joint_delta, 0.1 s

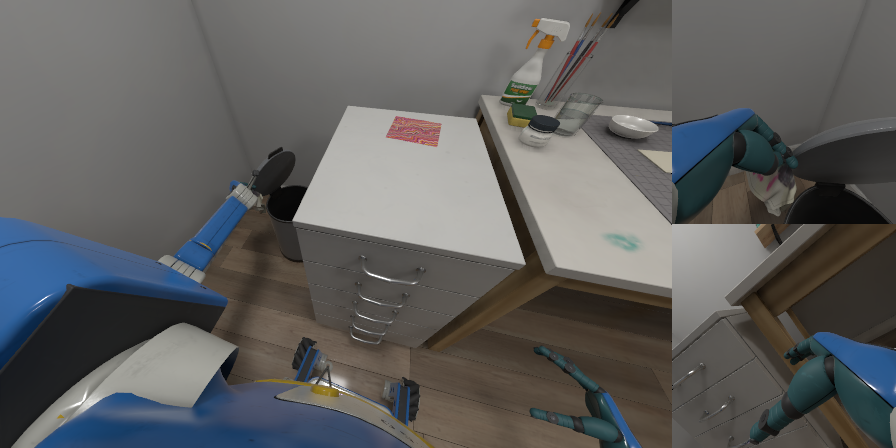R joints -45 58 -1 105 -5 47 124, 302 -334 558, 23 96 -17, 97 -22 9, 96, tips 15 -12 123, 21 106 124, 4 106 125. L joints 18 38 -3 64 -11 -43 124, 664 586 484, 76 1 -65, 1 -100 0, 0, tips 10 -57 118, 20 -37 120, 4 -69 124. Torso joints 303. Base. Head 20 50. Camera 124 26 1089, 60 22 -77, 34 -94 0

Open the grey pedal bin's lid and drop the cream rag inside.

R500500499499500501500500i500500500 L527520500451529528480500t508485492i498511494m500506498 B500500500
